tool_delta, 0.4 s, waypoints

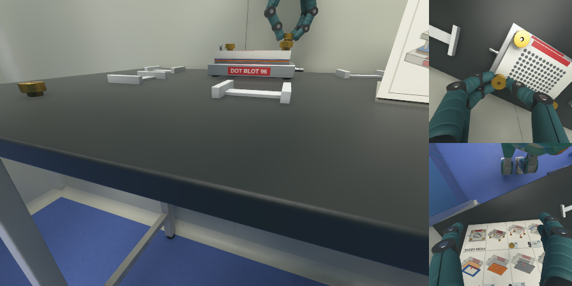R 289 -205 -15, 0 100 0, -77 0 64, 126, tips 0 -75 146, 12 74 147, -12 74 147. L 168 -40 516, 0 100 0, -99 0 -11, 16, tips 0 16 145, 12 -18 147, -12 -16 146. Base. Head 40 25. Camera 52, 0 42 91, 100 0 0

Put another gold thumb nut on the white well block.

L493497503500499500484t500494498i500507498m500504499 B500500500
